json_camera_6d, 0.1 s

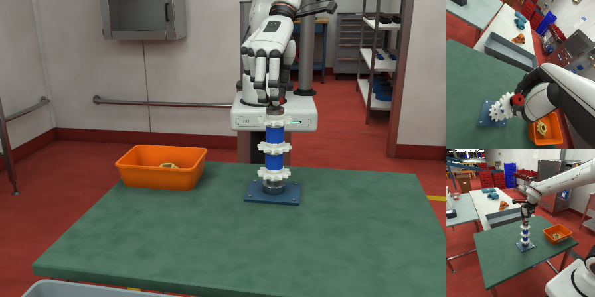R 128 -126 1061, 3 94 34, -51 31 -80, 30, tips 22 40 176, 34 91 178, 9 92 178, -14 61 79, -31 60 72. Base. Camera 517, -2 -94 -35
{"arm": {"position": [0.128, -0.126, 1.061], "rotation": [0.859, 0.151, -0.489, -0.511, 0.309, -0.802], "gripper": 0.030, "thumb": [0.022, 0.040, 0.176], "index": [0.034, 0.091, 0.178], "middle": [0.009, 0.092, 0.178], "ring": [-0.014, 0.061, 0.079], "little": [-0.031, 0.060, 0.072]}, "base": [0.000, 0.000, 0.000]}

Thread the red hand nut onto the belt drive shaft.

{"arm": {"position": [0.129, -0.125, 1.062], "rotation": [0.656, 0.251, -0.712, -0.754, 0.245, -0.609], "gripper": 0.016, "thumb": [0.026, 0.072, 0.166], "index": [0.031, 0.072, 0.172], "middle": [0.008, 0.076, 0.171], "ring": [-0.014, 0.062, 0.079], "little": [-0.031, 0.060, 0.072]}, "base": [0.000, 0.000, 0.000]}
